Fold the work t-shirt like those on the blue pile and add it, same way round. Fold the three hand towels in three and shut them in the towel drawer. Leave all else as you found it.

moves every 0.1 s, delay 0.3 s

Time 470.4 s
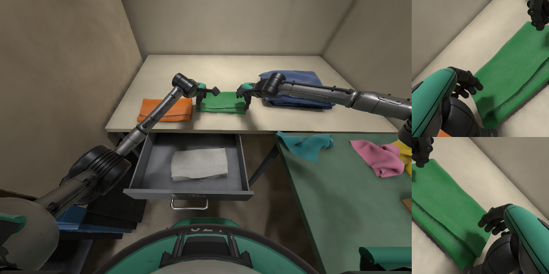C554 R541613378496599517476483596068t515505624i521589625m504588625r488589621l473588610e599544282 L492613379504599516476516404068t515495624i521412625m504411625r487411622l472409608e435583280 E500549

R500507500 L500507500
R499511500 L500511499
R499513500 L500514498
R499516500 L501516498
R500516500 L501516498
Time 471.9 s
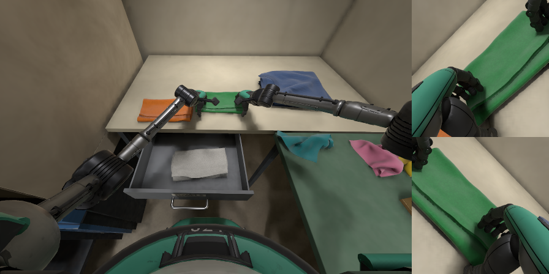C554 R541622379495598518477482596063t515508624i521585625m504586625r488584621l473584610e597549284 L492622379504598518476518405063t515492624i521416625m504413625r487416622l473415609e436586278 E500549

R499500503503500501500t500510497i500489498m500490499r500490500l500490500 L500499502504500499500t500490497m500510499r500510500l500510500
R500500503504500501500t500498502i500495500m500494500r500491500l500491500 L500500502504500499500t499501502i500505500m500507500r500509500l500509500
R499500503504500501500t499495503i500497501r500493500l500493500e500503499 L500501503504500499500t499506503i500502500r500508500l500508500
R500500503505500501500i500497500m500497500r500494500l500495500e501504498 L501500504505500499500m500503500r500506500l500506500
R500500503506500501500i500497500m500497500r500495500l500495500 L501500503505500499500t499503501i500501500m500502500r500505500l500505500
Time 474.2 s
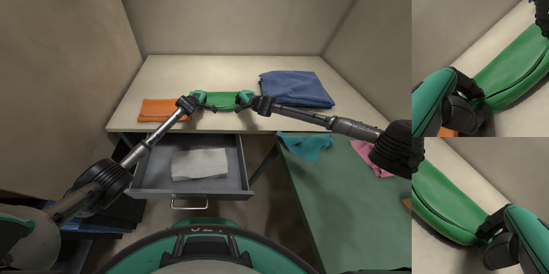C554 R539623384491592538478461589006t516540622i520560625m504561625r487556622l473557609e597559280 L494623384509592538478539411003t517459622i521440625m504440624r488444622l472443609e436589274 E500549

Lm501508497l500501500
Rm500490496 Li500519493m501509497
Ri500481493 Lr500502500l500501500
Rt503526488 Lt503475488
R500500501 L500499501m501509496r500502500l500501500
R500495501t502527487m501489496r501497499l500499500 L500495501i500519492
R500489502499500500500 L500489501499500500500m501510496
R500481503498500500500 L500481502
R499475503498500500500i499480492 L500475502498500501500
R499472503498500500500l500499500 L500472503497500501500i500520492r500501500l500501500
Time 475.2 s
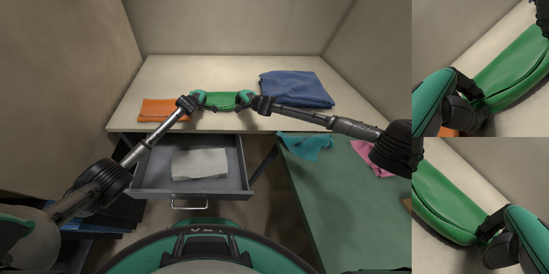C554 R539622384491592538478461589005t517540623i521560626m504560626r487555622l473555609e597558280 L494622384509592538478539411003t516459622i520440626m504441625r488447622l472445609e436589274 E500549

R499472503497500499500m501489495e502477505 L499472503497500501500
R499472503497500499500r500498500e501476506 L498473503497500500500t502474487
R500472502497500499500t502528486 L497473502497500501500e496487511
R500473500496500499500 L497472501497500501500e493484512
R499473498 L497472499497500501500e493485511
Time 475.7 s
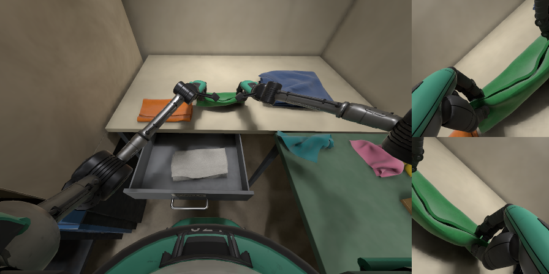C554 R539610386491593535478464591005t517540623i522559626m504559626r488554622l473554609e598550282 L494610386508594534478535409003t517459623i520441626m505441625r488447622l472446609e435585278 E500549

R497475494497500500500 L496475493497500501500
R496476490497500500500 L495476489497500501500
R495476486497500499500 L495478486
R495479484 L495480484498500500500
R496484485 L495485485498500500500
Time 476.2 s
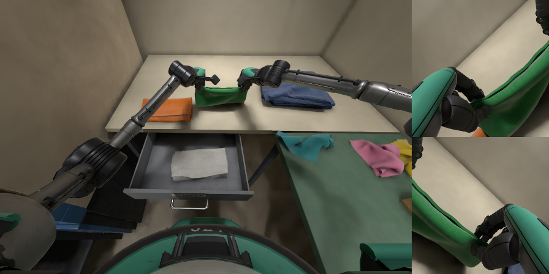C554 R539597385493595530477470593005t517539623i522559626m505559626r488553622l473554609e600540282 L492597385507595529477530407003t516459623i520441626m505441625r488448622l472446609e432579283 E500549

R496489489499500500500 L496489489
R498495494 L498495494
L499498498499500500500
L500500500
hold
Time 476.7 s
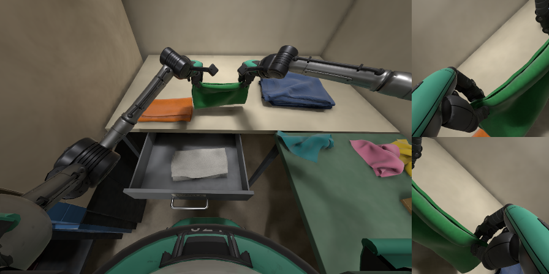C554 R537588378494596527477472593005t517539623i522559626m505559626r488553622l473554609e603536280 L490588378507596527477528407003t516459623i520441626m505442625r488448622l472446609e428579283 E500549

hold
hold
hold
hold
hold
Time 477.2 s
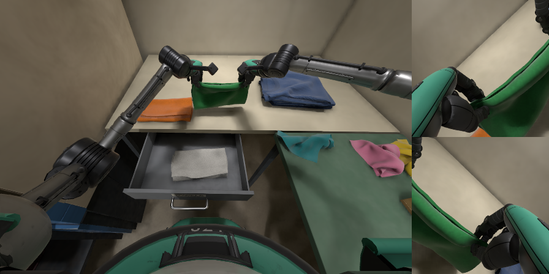C554 R536587378494596526477473594005t517539623i522559626m505559626r488553622l473554609e603536280 L489587377507596526477527406003t516459623i520441626m505442625r488448622l472446609e428579282 E500549

hold
hold
hold
hold
hold
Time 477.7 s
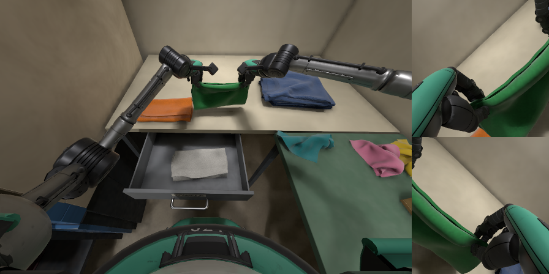C554 R536587378494596526477473594005t517539623i522559626m505559626r488553622l473554609e603536280 L489587377507596526477527406003t516459623i520441626m505442625r488448622l472446609e428579282 E500549

hold
hold
hold
hold
hold
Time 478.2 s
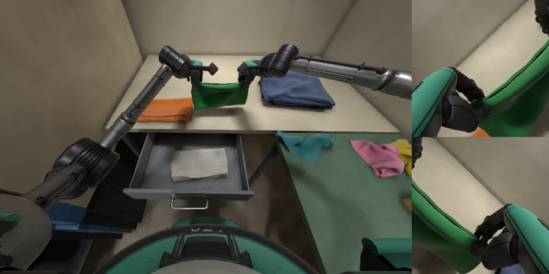C554 R536587378494596526477473594005t517539623i522559626m505559626r488553622l473554609e603536280 L489587377507596526477527406003t516459623i520441626m505442625r488448622l472446609e428579282 E500549

hold
hold
hold
hold
hold
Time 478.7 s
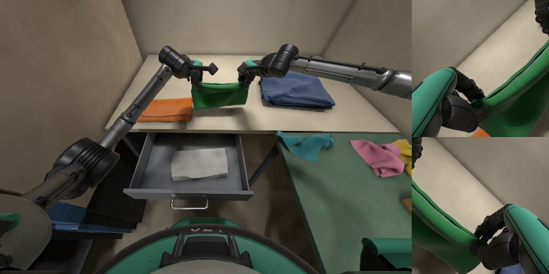C554 R536587378494596526477473594005t517539623i522559626m505559626r488553622l473554609e603536280 L489587377507596526477527406003t516459623i520441626m505442625r488448622l472446609e428579282 E500549

hold
hold
hold
hold
hold
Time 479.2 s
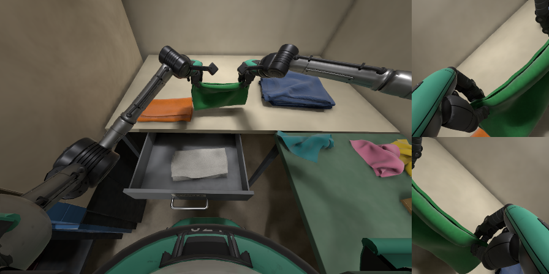C554 R536587378494596526477473594005t517539623i522559626m505559626r488553622l473554609e603536280 L489587377507596526477527406003t516459623i520441626m505442625r488448622l472446609e428579282 E500549

hold
hold
hold
hold
R498498494 L498499494
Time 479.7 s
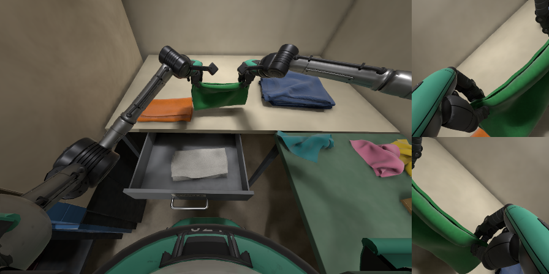C554 R536587378494596526477473594005t517539623i522559626m505559626r488553622l473554609e603536280 L489587377507596526477527406003t516459623i520441626m505442625r488448622l472446609e428579282 E500549

R496498487 L496498488
R493497479499500500500 L493497479
R492497474 L491497474499500501500
R490497472 L490498471
R489498472e507496493 L489498472
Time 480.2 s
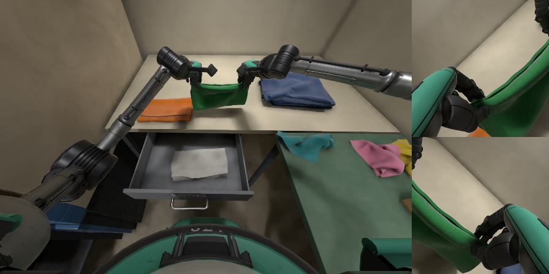C554 R535587374494596526477473594005t517539623i522559626m505559626r488553622l473554609e604536279 L488587374507596526477527406003t516459623i520441626m505442625r488448622l472446609e427580281 E500549

R488499472499500499500 L488498472499500500500
R487499473 L487499473
R486500473 L487500472
R486501473499500500500 L486500473499500500500e480502484
R485503474 L485502474
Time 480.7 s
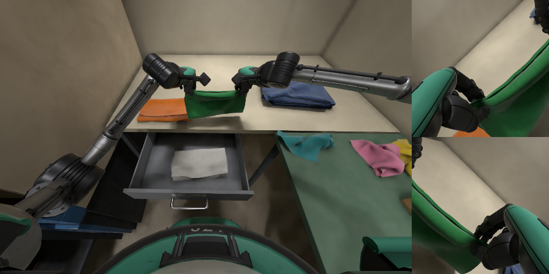C554 R530586360494597525477474594005t517539623i522559626m505559626r488553622l473554609e608535275 L483586360506597525477526406003t516459623i520441626m505442625r488448622l472446609e419584274 E500549

R484505475 L484505475
R483508476 L483509476
R482510477 L483510478
R483513479 L484513479
R484516480 L484515480
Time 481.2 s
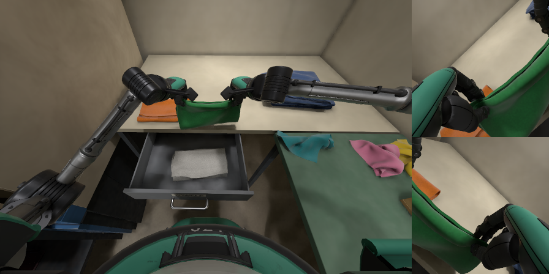C554 R522588347494597525477474594005t517539623i522559626m505559626r488553622l473554609e608536274 L475588346506597525477526406003t516459623i520441626m505442625r488448622l472446609e409586265 E500549

R487519483e494508506 L487519482
R490522485499499500500e494508505 L491522485
R495526490e497510502 L495526490
R498529493e497513501 L498529494
R500530497e497514500 L500530497499500500500
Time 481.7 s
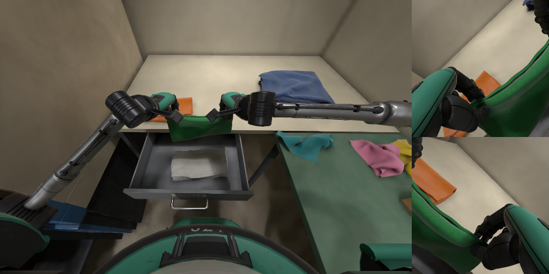C554 R515596337494597525477475594005t517539623i522559626m505559626r488553622l473554609e605540277 L468596336506597525477526406003t516459623i520441626m505442625r488448622l472446609e399587252 E500549

R501530498e497514500 L501530498
R501530497e496514500 L500529498
R500530496e496514500 L500530496
R500529494501500500500e496514499 L500529494
R501528492 L500528492501500500500
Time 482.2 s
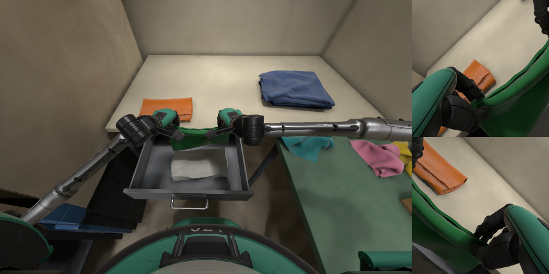C554 R514611334494597524477476594005t517539623i522559626m505559626r488553622l473554609e604547278 L467611334506597524477525406003t516459623i520441625m505442625r488448622l472446609e397589243 E500549

R500527487501500500500 L500527487502500500500
R500525484502500500500 L500525483
R500523481 L500523481501500500500
R500522480 L500522480
R500522479499500500500e498511497 L500521479499500500500
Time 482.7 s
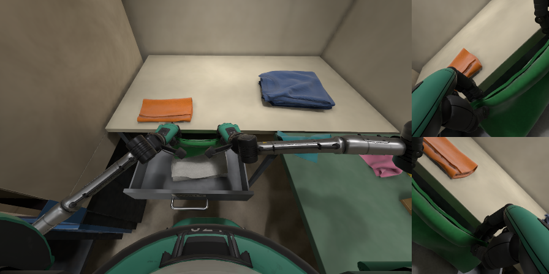C554 R514626329494597525477474594005t517539623i522559626m505559626r488553622l473554609e602554277 L467626329506597525477526406003t516459623i520441626m505442625r488448622l472446609e397591236 E500549

R500521479498500500500e498509498 L500520479498500500500
R500520479497500499500 L500520479497500501500
R500520479496500499500 L500521479496500501500
R500522479495500499500 L500522480495500501500
R500522481494500499500 L500521481494500501500
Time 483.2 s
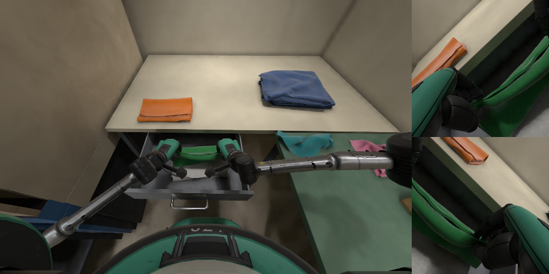C554 R514637319494597525477475594005t517539623i522559626m505559626r488553622l473554609e601561275 L467636319506597524477525406003t516459623i520441626m505442625r488448622l472446609e397591226 E500549

R500518485494500499500 L500518485495500502500
R500513490496500499500 L500513490496500501500
R500507495498500499500 L500507495497500501500
L500503498
hold
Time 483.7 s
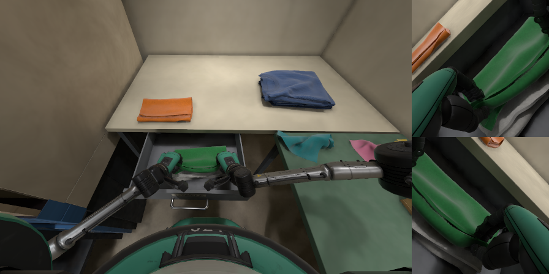C554 R514647309496599516476484596005t517539623i522559626m505559625r488553622l473554609e600566273 L467647309504599516476517404003t516459623i520441625m505442625r488448622l472446609e397591221 E500549

hold
R500499499499500500500 L500500499m500509496
R501499498498500500500t501521491i498486495m500492497r500501499l499502500 L500499498499500500500t501481492i501514495m500507497r500498500l500498500
R501499498t499506498i499495498m499498499r500506499l499507500e499496503 L499499498498500500500t500496498i501505498m500501499r500494500l500494500e497497504
R501500498498500499500t498496501i500501500m499501500r500507500 L499499498498500500500t498506501i501500500m500499500r500492500l500493500e497497505
R500500498498500499500t498490501i500506500m500507500r500508500l500510500 L499500498498500501500t498512501i500494500m500493500r500490500l500491500
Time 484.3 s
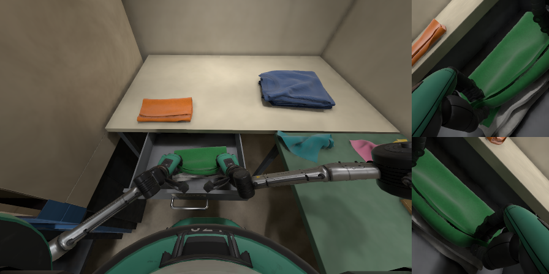C554 R514648308497599514476485596005t517539623i522559626m505559625r488553622l473554609e599567273 L467648308503599514476515404003t516459623i520441625m504442625r488448622l472446609e397592220 E500549

R500500497498500499500t498495500i500501499m500502499r500503500l500503500 L500500497498500501500t498508501i500497500m500497500r500496500l500495500
R500499497498500500500t498492500i500506499m500506499r500506500l500507500 L500499498498500501500t498510501i500492500m500493500r500493500l500492500
R501499497498500500500t500498500i500502500m500501500r500503500l500503500 L500499498498500500500t499503500i500495499m500498500r500497500l500496500
R501499497498500500500t500494500i500507500m500506500r500508500l500508500 L499499498498500500500t500506500i500493500m500493500r500492500l500492500
R500499497498500499500t501498500i500502500m500503500r500504500l500503500 L499499497498500500500t501501500i500499500m500498500r500498500l500497500
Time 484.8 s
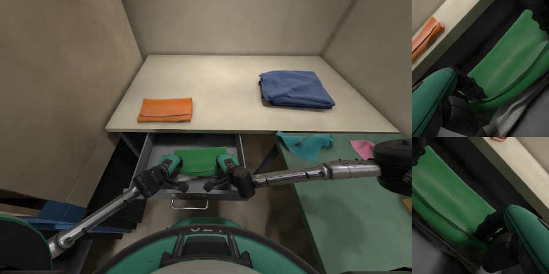C554 R514648307498599511476489596017t515531625i521563625m504563625r488561622l472564609e599565274 L467648307503599511476511404017t515469624i521437626m504437625r488437622l472436609e396591221 E500549

R500499498498500499500t500493500i500507500m500507500r500508500l500508500 L500499497498500501500t501506500i500495500m500494500r500493500l500493500
R500499498498500499500t500498500i500502500m500502500r500502500l500502500 L500500497498500501500t500502500i500498500m500498500r500498500l500498500
R501500498498500500500t500493500i500506500m500506500r500506500l500506500 L500500498498500501500t500507500i500493500m500493500r500493500l500493500
R501499498498500500500t500492500i500508500m500508500r500508500l500507500 L499499498498500500500t500508500i500492500m500492500r500492500l500492500
R500493498t500492500l500507500 L500493498
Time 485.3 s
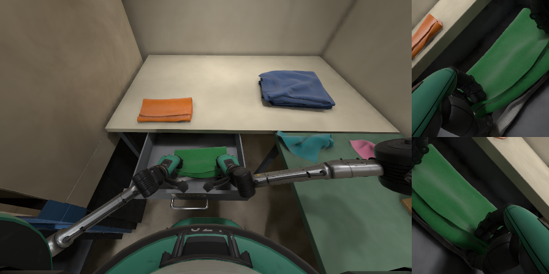C554 R514648306498600508476492597030t515525624i521569625m504569625r488570622l472572609e599565274 L466648305502600508476508403030t515476624i521431625m504431625r488430622l472428609e396591222 E500549

R500486500l500504500 L500486499
R500476502l500502500 L500476502
R500468504 L499468505
R499461507501500500500e507481503 L500461508501500500500
R500461510e506480504 L500461509
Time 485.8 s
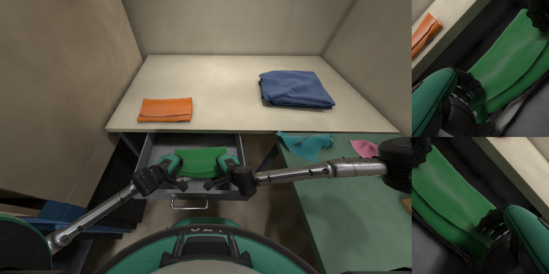C554 R515645305499600505476495597049t515515624i521579625m504579625r487579622l472581609e600563274 L466645304502600505476505403049t515485624i521421625m504421625r488421622l472418609e395590223 E500549

R500474508501500500500e504487502 L500474507501500500500
Re502496501
hold
hold
hold
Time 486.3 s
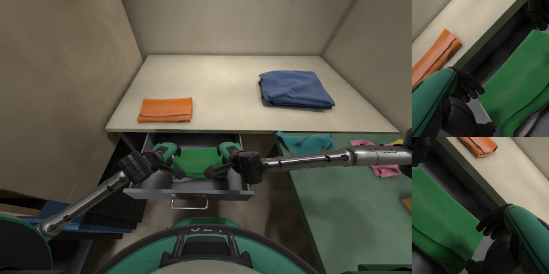C554 R515628308499600507476493597050t515514624i521579625m504579625r487579622l472582609e604556275 L466628308502600506476507403049t515485624i521421625m504421625r488420622l472418609e393588227 E500549

Le509507491
L500500501e520516481
Le528520475
Le532521474
Le535519474
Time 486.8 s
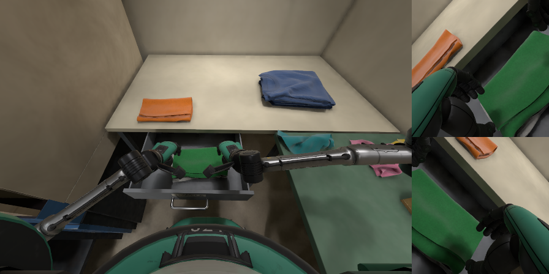C554 R515628308499600507476493597050t515514624i521579625m504579625r487579622l472582609e604555275 L466628308502600507476507403049t515485624i521421625m504421625r488420622l472418609e394589226 E500549

L499500500e538518475
R500499500 Le540515477
Le536512481
hold
hold
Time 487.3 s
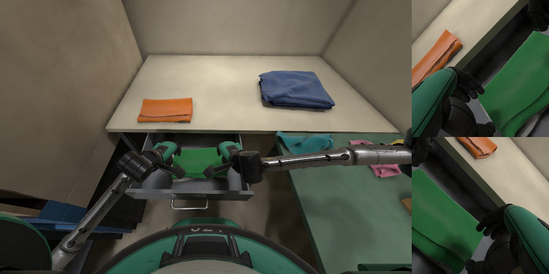C554 R515628308499600507476493597050t515514624i521579625m504579625r487579622l472582609e604555275 L466628308502600506476507403049t515485624i521421625m504421625r488420622l472418609e411599214 E500549

hold
R497492507501500500500 L497492506501500500500
R495484514t500498500i500502500m500502500r500502500l500502500 L495484513t500502500i500498500m500498500r500498500l500498500
R491475522502500501500 L491475522502500500500
R487471528502500501500t500498500i500502500m500502500r500503500l500502500 L487471528502500499500t500502500m500498500
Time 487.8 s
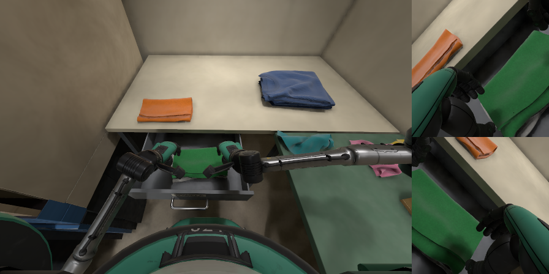C554 R515628308499600507476493597050t515514624i521579625m504579625r487579622l472582609e604555275 L466628308502600506476507403049t515485624i521421625m504421625r488420622l472418609e420602209 E500549

R483470533502500501500t500498500i500502500m500502500 L482470533502500499500t500502500i500498500m500498500r500498500l500498500
R480473535502500501500t500498500i500502500m500503500r500502500l500502500e482487519 L480473534502500499500t500502500i500498500m500498500r500498500
R477479536503500501500t500498500i500503500r500502500l500502500 L477480536503500500500t500503500i500497500m500497500r500497500l501498500
R474485536503500500500t500498500m500502500r500502500l500502500 L473486537
R471489535502500500500t500497500i500503500m500502500r500503500l500502500 L470490536502500500500t500503500i500497500m500497500r500497500l500498500
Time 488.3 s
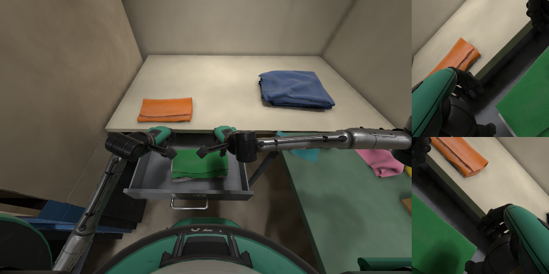C554 R509616320498600510476490597054t515512624i521581625m504581625r487582622l472584609e600551280 L461616320503600510476510403054t515487624i521419625m504419625r487418622l472416609e419604222 E500549

R468491535502500501500m500502500l500502500 L468492535502500499500l500498500
R466494534502500501500t500497500i500503500m500503500r500503500l500502500e466499517 L466494534502500499500t500503500i500497500m500497500r500497500l500498500
R466496533l500502500e462498516 L465495533502500500500l500498500
R466498534502500500500t500497500i500503500m500503500r500503500e463500513 L465497533502499500500t500503500i500497500m500497500r500497500l500498499
R467500534502500501500l500502499e461503511 L466500533502499500500
